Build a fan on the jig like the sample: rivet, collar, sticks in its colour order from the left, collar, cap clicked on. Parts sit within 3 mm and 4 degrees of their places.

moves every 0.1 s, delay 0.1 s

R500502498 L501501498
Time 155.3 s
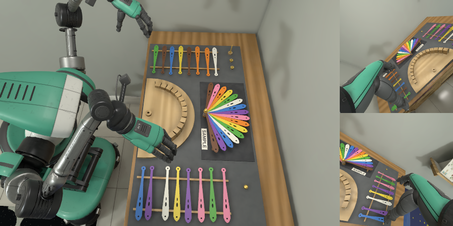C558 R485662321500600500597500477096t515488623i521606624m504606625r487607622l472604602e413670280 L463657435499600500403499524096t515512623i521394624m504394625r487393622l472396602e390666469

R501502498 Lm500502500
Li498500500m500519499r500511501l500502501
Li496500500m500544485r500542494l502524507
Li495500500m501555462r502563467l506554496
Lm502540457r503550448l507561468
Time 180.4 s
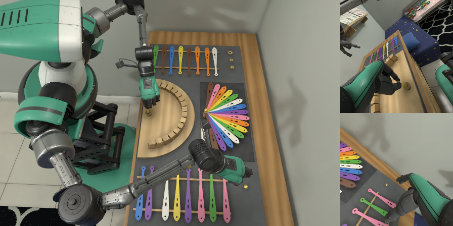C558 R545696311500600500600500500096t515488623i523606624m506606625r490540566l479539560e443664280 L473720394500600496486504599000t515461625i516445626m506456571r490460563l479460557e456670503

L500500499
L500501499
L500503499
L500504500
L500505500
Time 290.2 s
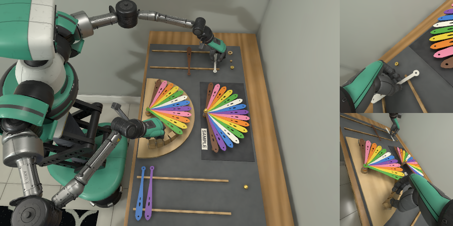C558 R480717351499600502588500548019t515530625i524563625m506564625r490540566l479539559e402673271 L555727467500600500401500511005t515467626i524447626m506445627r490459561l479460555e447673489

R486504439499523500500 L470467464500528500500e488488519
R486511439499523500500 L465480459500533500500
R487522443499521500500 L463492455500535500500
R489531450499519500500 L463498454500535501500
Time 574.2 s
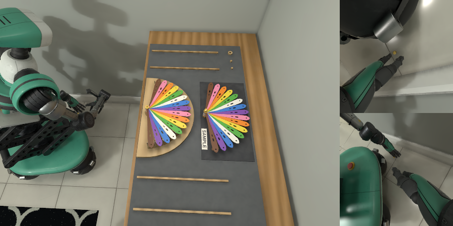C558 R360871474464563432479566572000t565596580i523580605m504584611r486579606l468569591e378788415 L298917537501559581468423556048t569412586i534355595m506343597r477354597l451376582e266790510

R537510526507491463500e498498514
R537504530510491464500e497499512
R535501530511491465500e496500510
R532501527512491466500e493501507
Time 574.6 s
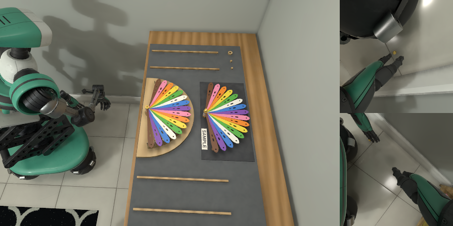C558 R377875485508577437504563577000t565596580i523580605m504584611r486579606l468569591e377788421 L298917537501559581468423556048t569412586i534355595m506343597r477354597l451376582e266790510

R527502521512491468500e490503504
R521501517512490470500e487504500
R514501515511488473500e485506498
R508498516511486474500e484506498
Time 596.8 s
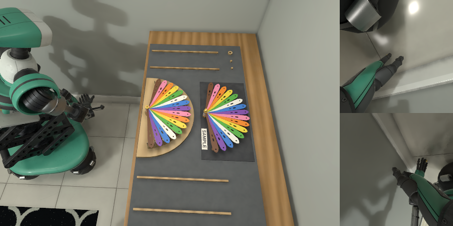C558 R339864518463460584484592537000t565596580i523580605m504584611r486579606l468569591e368789426 L291921545490557582480418554048t569412586i534354593m505344599r477352593l451376582e276793508

L496500503
L497500502
L497499501
L497499501
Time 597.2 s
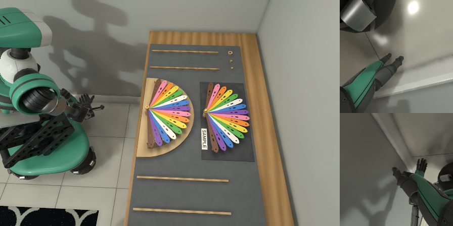C558 R339864518463460584484592537000t565596580i523580605m504584611r486579606l468569591e368789426 L289921545490557582480418554048t569412586i534354593m505344599r477352593l451376582e275793508

L496500501
L496500501
L497500500
L497499500
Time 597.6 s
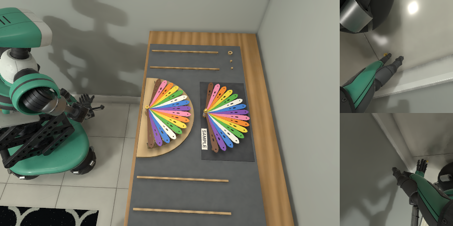C558 R339864518463460584484592537000t565596580i523580605m504584611r486579606l468569591e368789426 L288921546490557582480418554048t569412586i534354593m505344599r477352593l451376582e275792508

L496500499
L496500499
L496500499
L497499499
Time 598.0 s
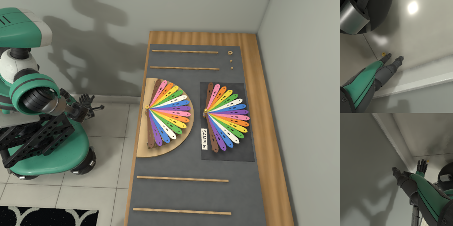C558 R339864518463460584484592537000t565596580i523580605m504584611r486579606l468569591e368789426 L286922546490557582480418554048t569412586i534354593m505344599r477352593l451376582e274792508

L497499499
L498500498
L499500499
hold
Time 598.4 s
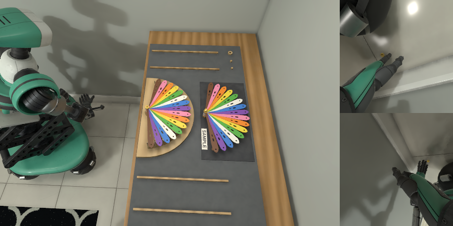C558 R339864518463460584484592537000t565596580i523580605m504584611r486579606l468569591e368789426 L285921545490557582480418554048t569412586i534354593m505344599r477352593l451376582e273792508

hold
L500499502
L500497504
L501493506
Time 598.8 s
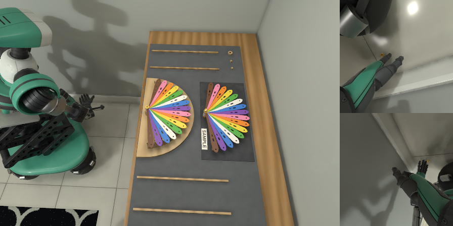C558 R339864518463460584484592537000t565596580i523580605m504584611r486579606l468569591e368789426 L285921545490557582480418554048t569412586i534354593m505344599r477352593l451376582e272792509

L503490504
L507489502
L511489498
L513490495
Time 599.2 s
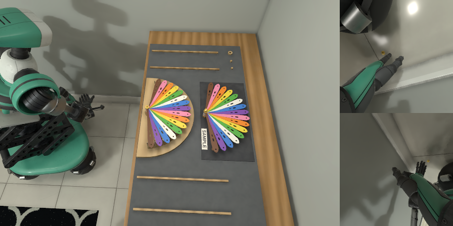C558 R339864518463460584484592537000t565596580i523580605m504584611r486579606l468569591e368789426 L287918547490557582480418554048t569412586i534354593m505344599r477352593l451376582e266790511

L513493492
L513496493
L513499494
L509500497
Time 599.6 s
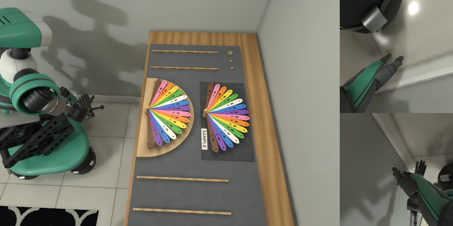C558 R339864518463460584484592537000t565596580i523580605m504584611r486579606l468569591e368789426 L293915544490557582480418554048t569412586i534354593m505344599r477352593l451376582e266790511

hold
hold
hold
L494500500
L489501498
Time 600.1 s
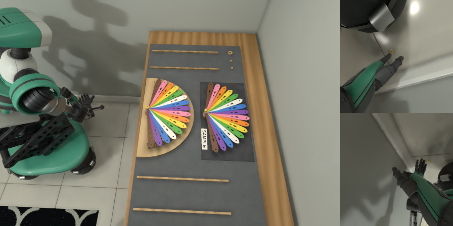C558 R339864518463460584484592537000t565596580i523580605m504584611r486579606l468569591e368789426 L294915544490557582480418554048t569412586i534354593m505344599r477352593l451376582e266790511

L489502492
L495504487
L498507486
L498509490
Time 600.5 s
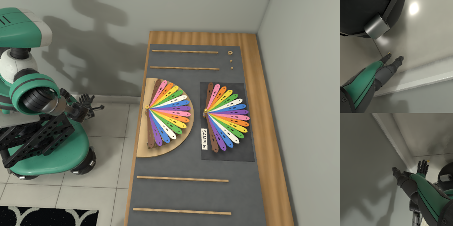C558 R339864518463460584484592537000t565596580i523580605m504584611r486579606l468569591e368789426 L291917540490557582480418554048t569412586i534354593m505344599r477352593l451376582e266791508

L499509495
L500508498
L500507500
L498505500
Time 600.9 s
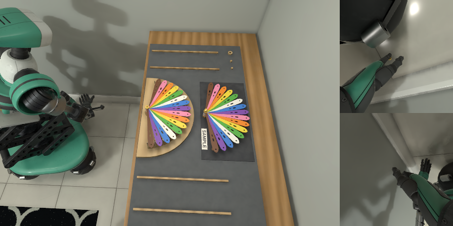C558 R339864518463460584484592537000t565596580i523580605m504584611r486579606l468569591e368789426 L290920538490557582480418554048t569412586i534354593m505344599r477352593l451376582e272792506

L499503501
L498501501
hold
hold
